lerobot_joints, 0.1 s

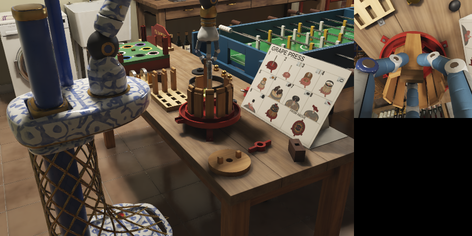R joints 0 24 -1 106 -1 52 58, 491 -13 223, -4 -3 -100, 52 -85 0, 18, tips 0 -16 145, 12 8 145, -19 10 149. Torso joints 581. Base. Camera -315 -1265 707, 41 79 -45, 88 -48 -4
{"j1.pos": -0.1, "j2.pos": 23.9, "j3.pos": -1.1, "j4.pos": 106.2, "j5.pos": -1.4, "j6.pos": 52.1, "j7.pos": 58.4, "grip.pos": 13, "thumb_x.pos": 0.0, "thumb_y.pos": -15.7, "thumb_z.pos": 145.3, "index_x.pos": 12.0, "index_y.pos": 8.2, "index_z.pos": 145.4, "middle_x.pos": -18.8, "middle_y.pos": 9.6, "middle_z.pos": 148.8, "t1.pos": 580.9, "forward.pos": 0.0, "left.pos": 0.0, "turn_left.pos": 0.0}

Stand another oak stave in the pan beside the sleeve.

{"j1.pos": 1.2, "j2.pos": 27.3, "j3.pos": -6.9, "j4.pos": 101.1, "j5.pos": 1.4, "j6.pos": 55.7, "j7.pos": 71.7, "grip.pos": 2, "thumb_x.pos": 0.0, "thumb_y.pos": -14.4, "thumb_z.pos": 144.7, "index_x.pos": 8.1, "index_y.pos": 8.5, "index_z.pos": 143.8, "middle_x.pos": -12.3, "middle_y.pos": 6.8, "middle_z.pos": 146.4, "t1.pos": 580.9, "forward.pos": -0.2, "left.pos": 0.1, "turn_left.pos": 0.0}
